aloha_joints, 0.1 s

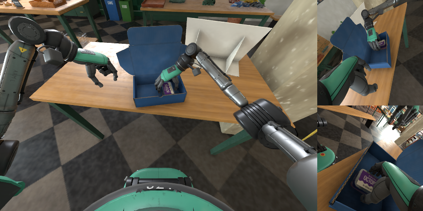R joints 61 18 -43 69 79 -88 -65, 552 -49 841, -1 0 -100, -15 99 0, 76, tips 15 1 124, 21 92 125, 4 93 126, -13 92 121, -27 94 107. L joints 40 46 -12 117 -106 92 167, 474 206 973, -1 0 -100, -62 78 0, 28, tips 15 -17 124, 15 -77 126, 6 -44 75, -10 -40 66, -21 -39 60. Torso joints 224. Base. Head 0 46. Camera 143 0 1264, 58 0 -81, 0 -100 0
[0.696, 0.803, -0.203, 2.034, -1.855, 1.605, 2.908, 0.29, 0.015, -0.017, 0.124, 0.015, -0.077, 0.126, 0.006, -0.044, 0.075, -0.010, -0.040, 0.066, -0.021, -0.039, 0.060, 1.073, 0.320, -0.750, 1.197, 1.372, -1.531, -1.137, 0.79, 0.015, 0.001, 0.124, 0.021, 0.092, 0.125, 0.004, 0.093, 0.126, -0.013, 0.092, 0.121, -0.027, 0.094, 0.107, 0.224, 0.000, 0.000, 0.000, -0.001, 0.801]

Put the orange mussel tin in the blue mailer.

[0.697, 0.803, -0.202, 2.035, -1.855, 1.606, 2.909, 0.30, 0.015, -0.016, 0.124, 0.015, -0.077, 0.126, 0.006, -0.044, 0.075, -0.010, -0.040, 0.065, -0.021, -0.039, 0.059, 1.115, 0.333, -0.751, 1.229, 1.401, -1.565, -1.089, 0.80, 0.015, 0.000, 0.124, 0.021, 0.092, 0.125, 0.004, 0.093, 0.126, -0.013, 0.092, 0.121, -0.027, 0.094, 0.108, 0.223, 0.000, 0.000, 0.000, -0.001, 0.801]
